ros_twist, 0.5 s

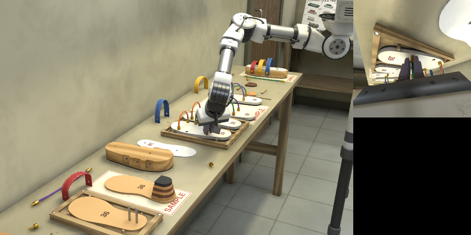R 594 379 54, 35 -45 -82, 74 67 -5, 11. Base. Camera 74 1677 659, 42 -83 -37, -89 -45 0

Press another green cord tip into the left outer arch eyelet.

twist: {linear: {x: 0.001, y: 0.001, z: -0.013}, angular: {x: 0.00, y: 0.00, z: 0.00}}
gripper: {position: 0.000}
cmd_vel: {linear: {x: 0.000, y: 0.000}, angular: {z: 0.000}}
